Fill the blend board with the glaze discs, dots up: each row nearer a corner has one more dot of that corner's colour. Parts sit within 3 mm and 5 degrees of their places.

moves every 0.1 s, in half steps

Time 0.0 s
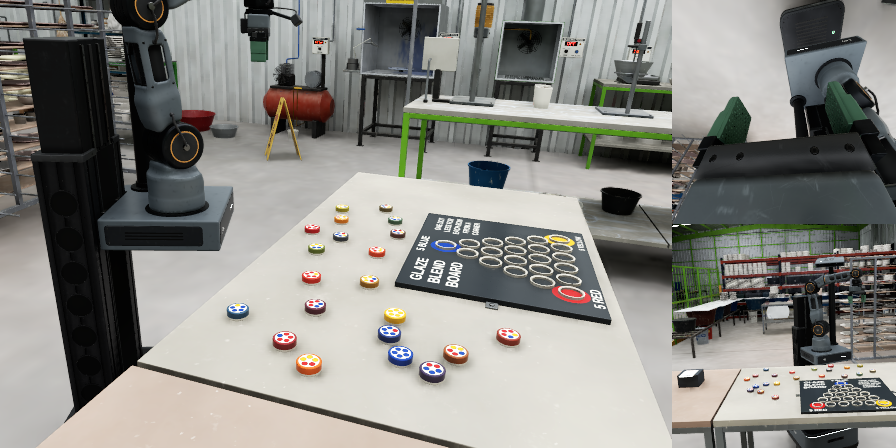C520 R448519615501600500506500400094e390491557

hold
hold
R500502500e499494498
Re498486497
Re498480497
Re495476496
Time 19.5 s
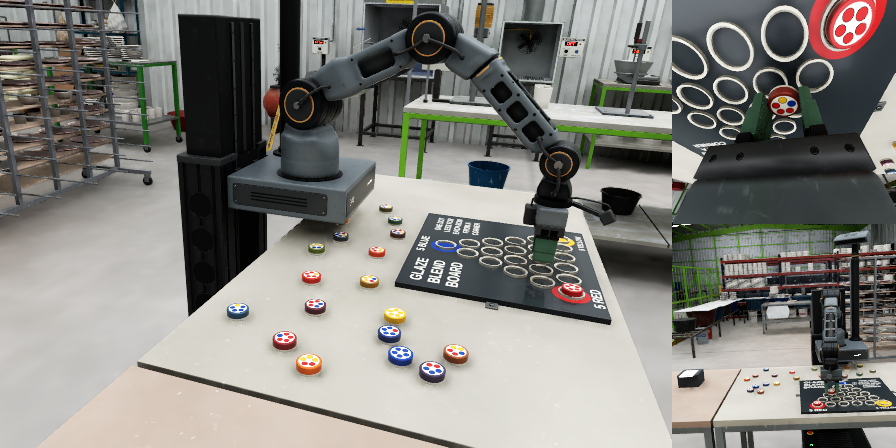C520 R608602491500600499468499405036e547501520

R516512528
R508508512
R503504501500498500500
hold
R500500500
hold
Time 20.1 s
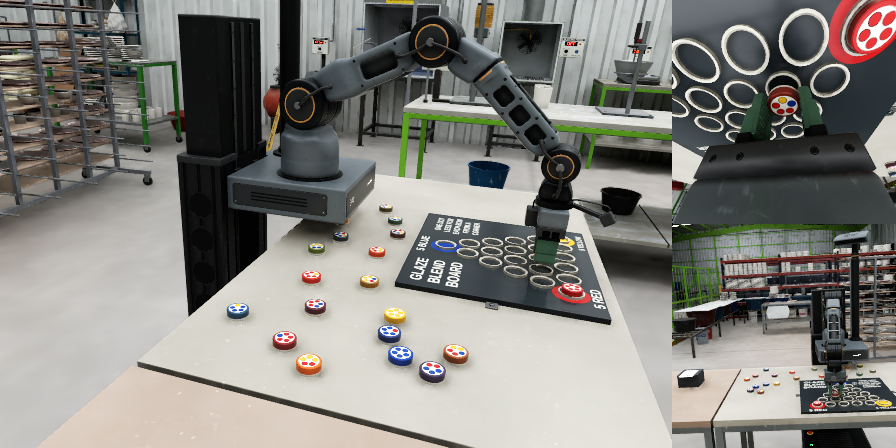C520 R610604493500600500469500405036e549503522

R500500500
R500510500
R500518500
R500522500
R500520500
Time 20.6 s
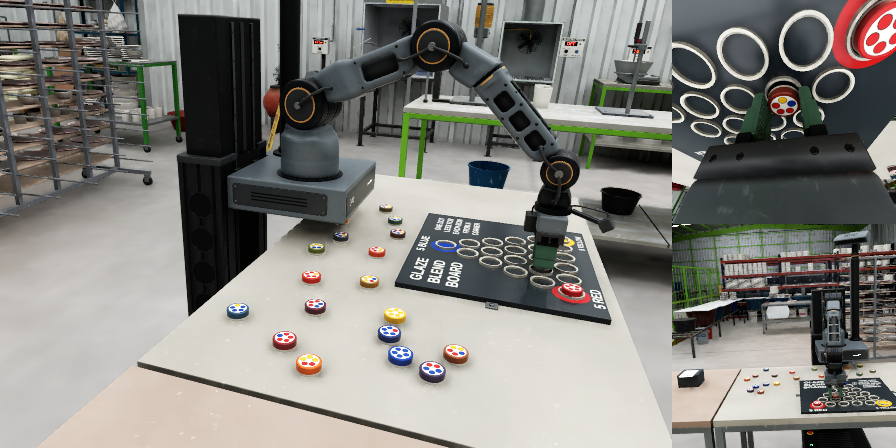C520 R610608493500600500469500405036e550505521

R500516500
R500512500500500500510
R500506500500500500507
hold
hold
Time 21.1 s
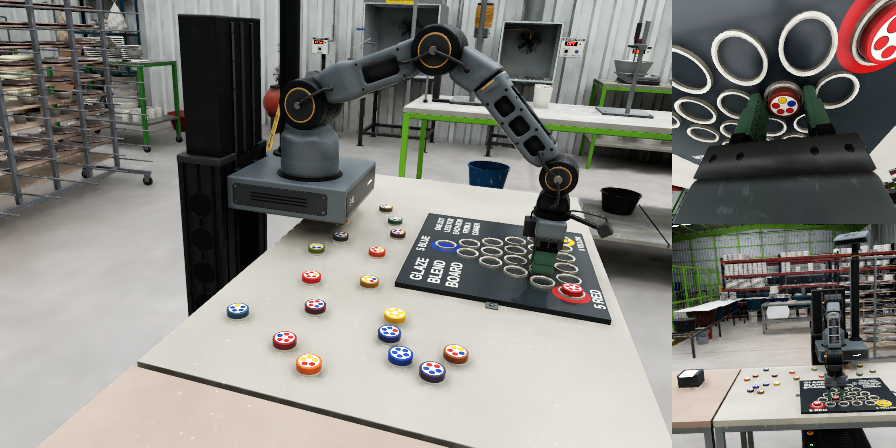C520 R610610493500600500469500405043e551506521

hold
hold
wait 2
R499484498500500500509
R492468496
R476464482
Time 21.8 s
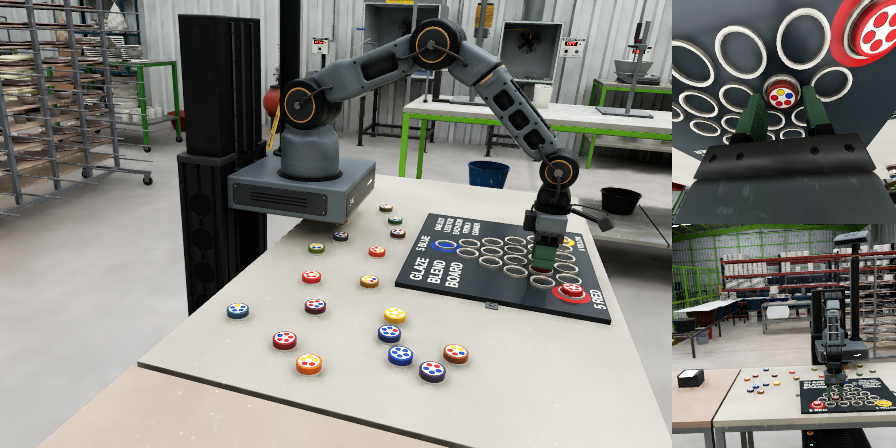C520 R609606492500600499469500405049e550504521

R456472469
R433484451
R417494440
R408500434
R407500432
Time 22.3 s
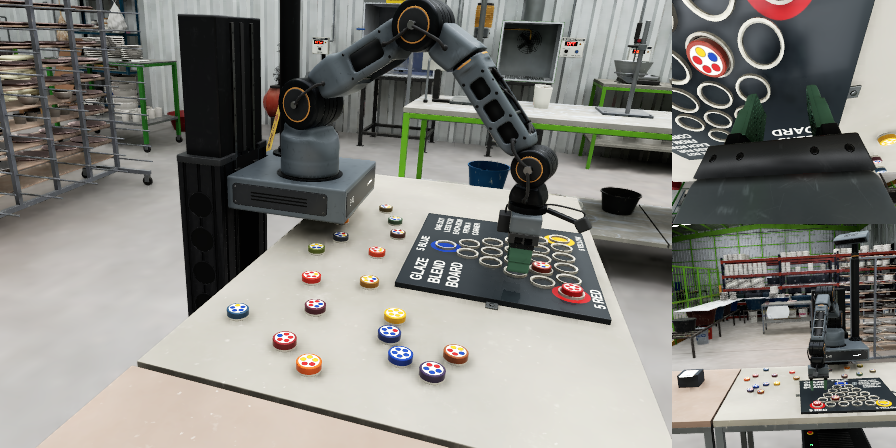C520 R592603480500600500469500405052e540496515

R407500432
R405500433
R407498432
R407500432
R408500434
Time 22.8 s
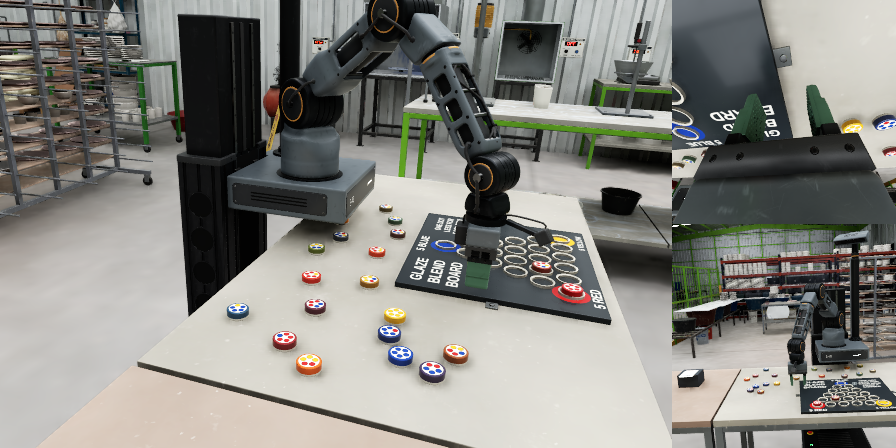C520 R565603461500600500469500405052e528491505

R407500432
R407500432
R407500432
R408500434
R407500432
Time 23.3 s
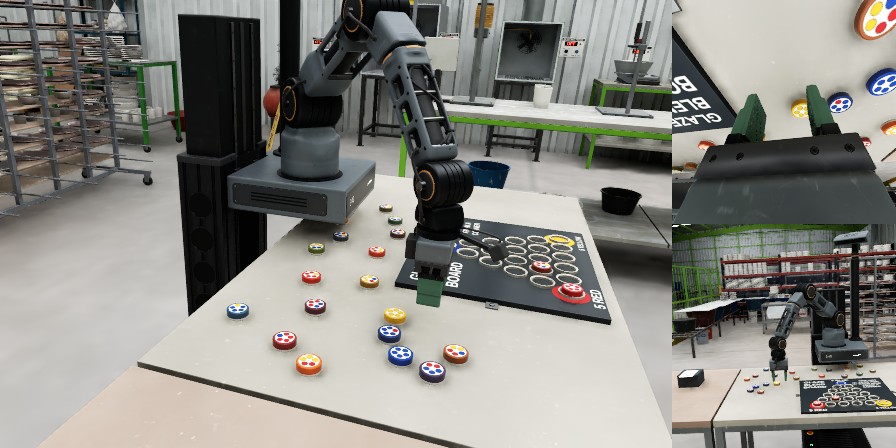C520 R540603443500600500469500405052e516492496

R407500432
R407500432
R410500433
R409500431
R408502434
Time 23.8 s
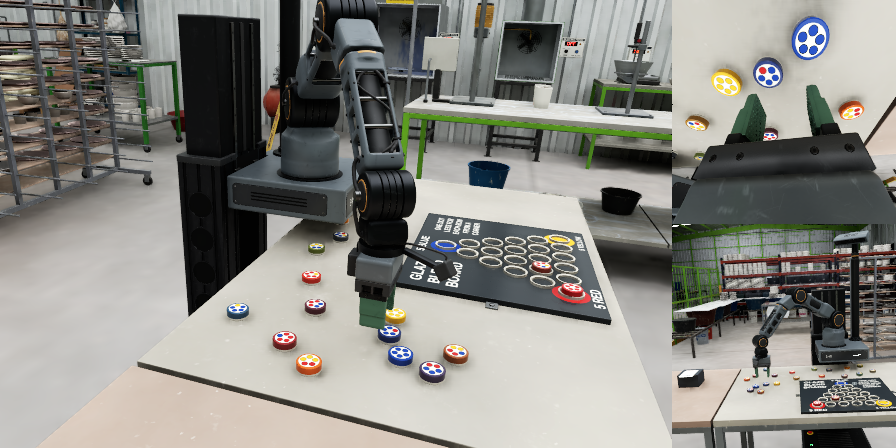C520 R516603425500600500469500405052e503496487

R408502434500500500500
R411504434
R416510438
R432516452
R452518464
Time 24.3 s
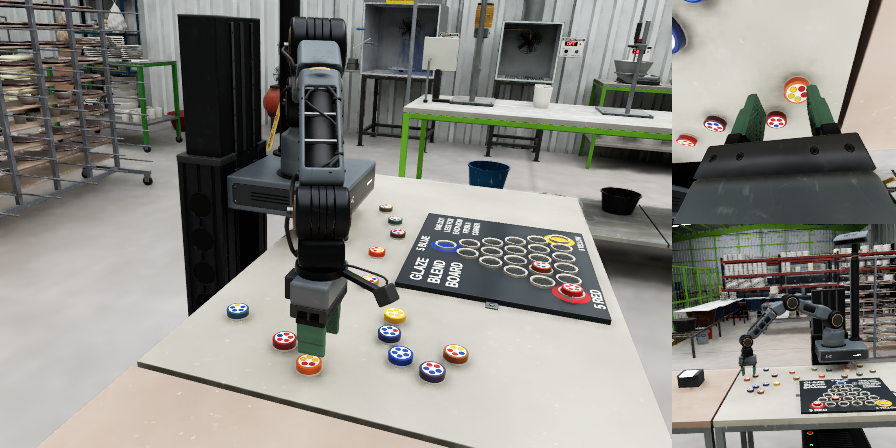C520 R495605410500600501469501405052e491507480

R475516481
R489514491
hold
hold
hold
hold
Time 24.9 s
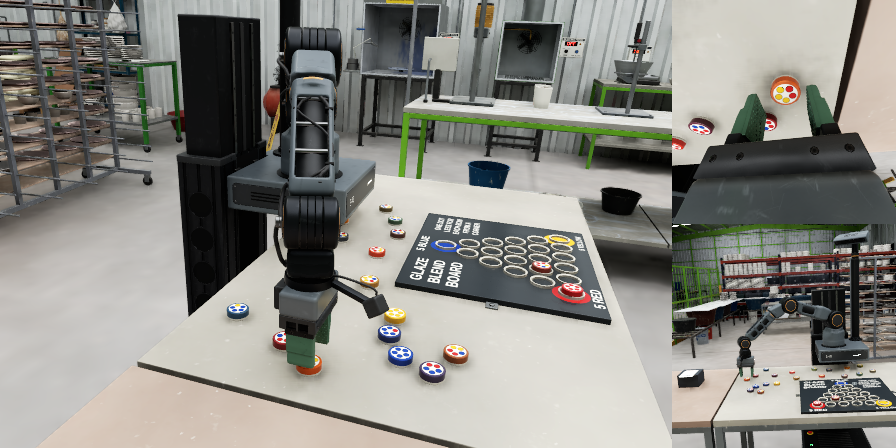C520 R492608408500600500469500405052e489511478

hold
R502512499
R501522497500500500491
R501524497
R499518498
R500512500
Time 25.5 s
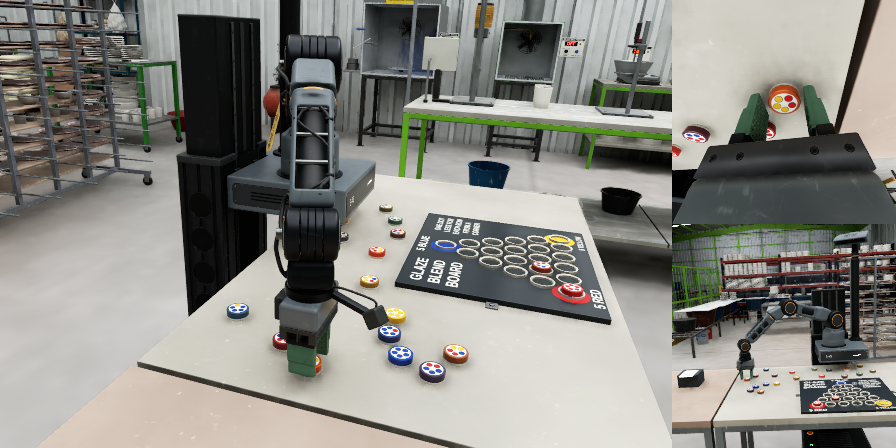C520 R493612408500600500469500405043e489514477

hold
hold
R501500502500500500483
hold
hold
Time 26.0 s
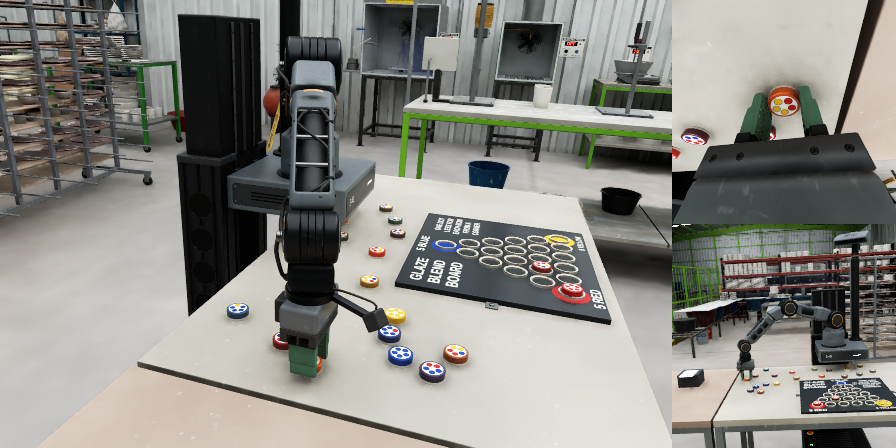C520 R493612408500600500469500405037e490514477

hold
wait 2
R501484502
R506468506
R523456516
R543456532
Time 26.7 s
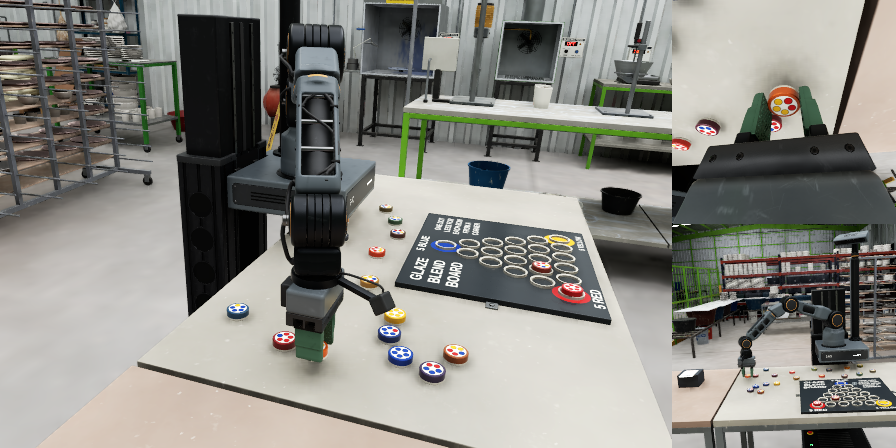C520 R496606410500600500469500405036e490509479

R565462548
R583470563
R591484569
R593494571
R593500571
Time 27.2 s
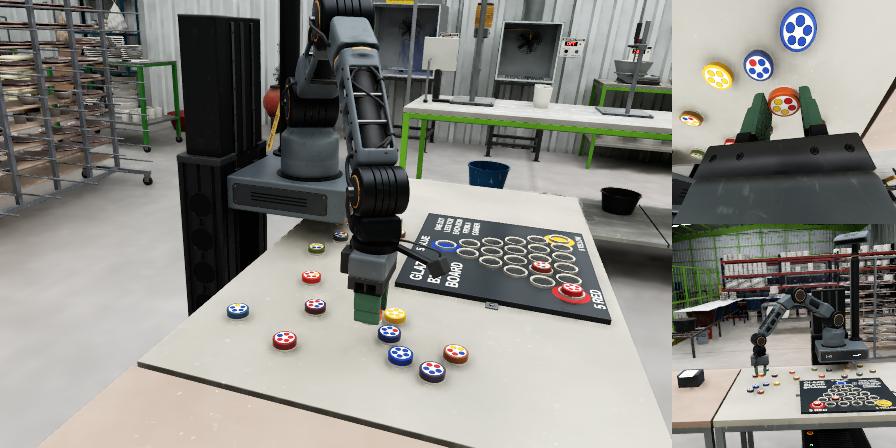C520 R515601425500600500469500405036e501496487

R593498571
R591498569
R591498569
R593500571
R594500569
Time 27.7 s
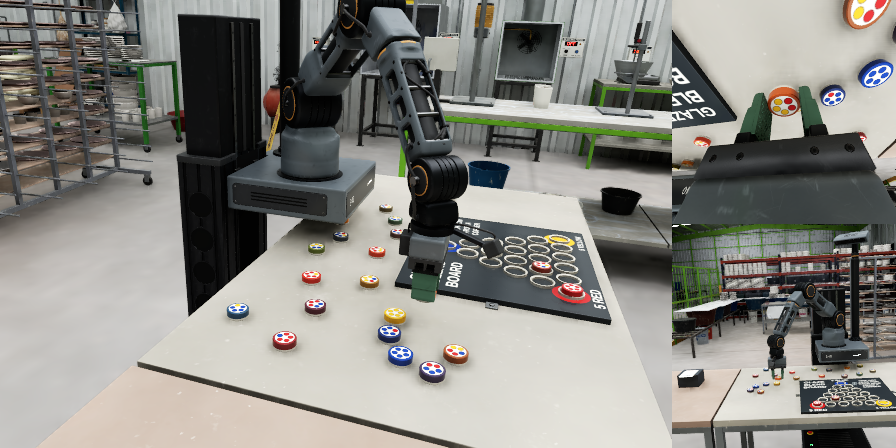C520 R542601445500600500469500405036e514490496

R591500569
R591500569
R591498569
R594498569
R594500569
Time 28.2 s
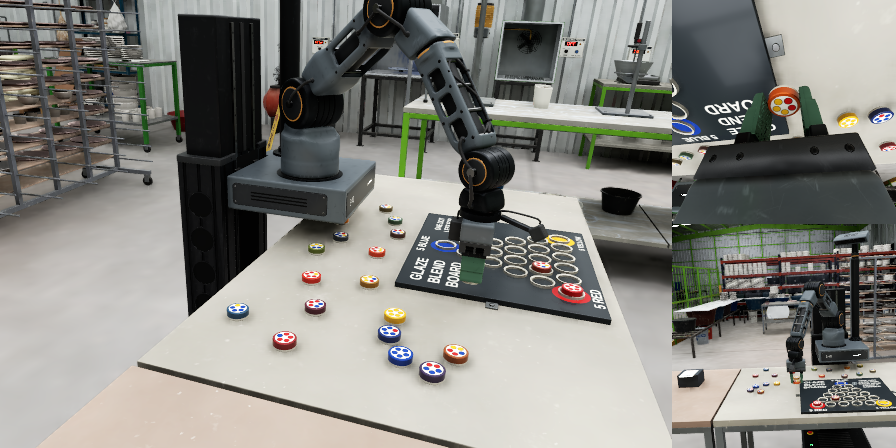C520 R564601461500600500469500405036e526489505

R594500569
R593500571
R591500569
R591500569
R593500568
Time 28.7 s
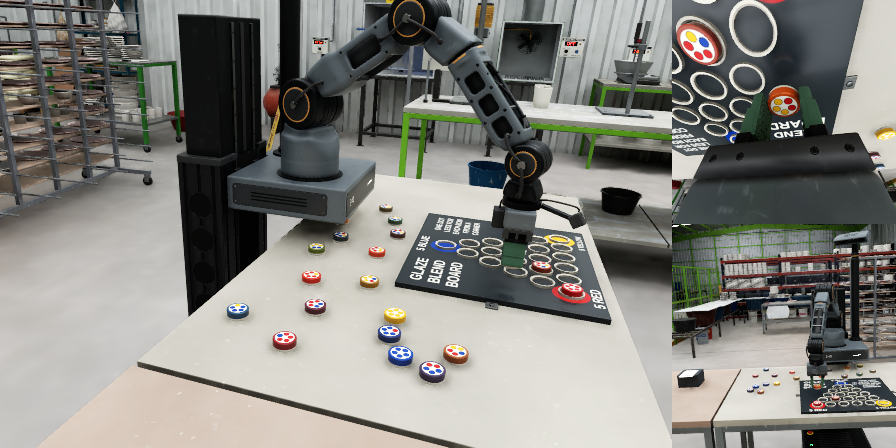C520 R591601482500600500469500405036e538493515

R593500571
R594500569
R593500568
R591500569
R590502567
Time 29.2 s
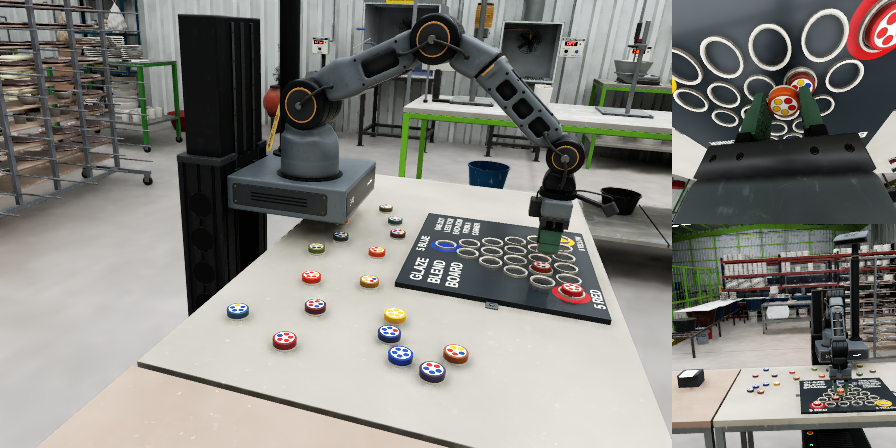C520 R615601500500600500469500405036e550501525

R585506563
R568510551
R548512536
R527510518
R512510507
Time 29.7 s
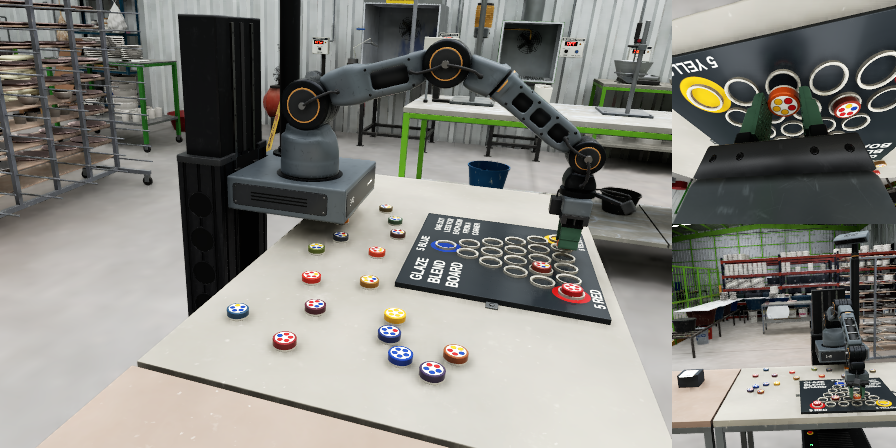C520 R629603510500600500469500405036e557513531

hold
hold
hold
hold
R500508500
R498518501
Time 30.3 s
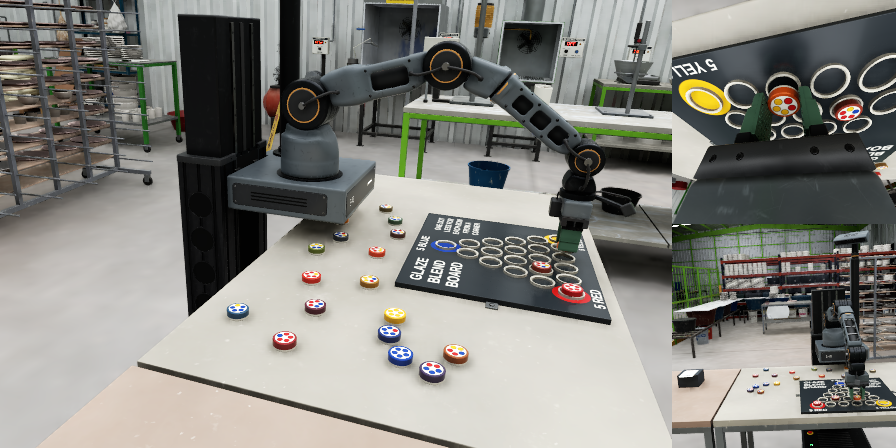C520 R629605510501600500469500405036e558514531

R498524501
R500522500
R500516500
R500510500500500500510
R500506500500500500507
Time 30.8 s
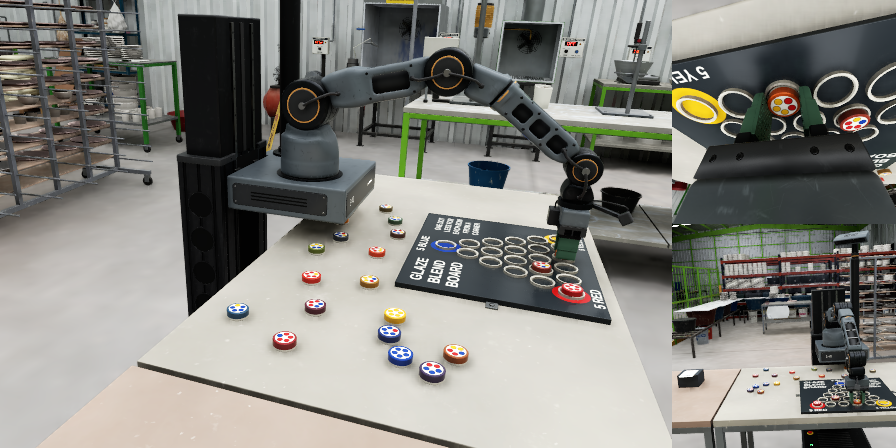C520 R629609510500600500469500405036e558517531

R500502500
hold
hold
hold
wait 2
R497484499500500500509
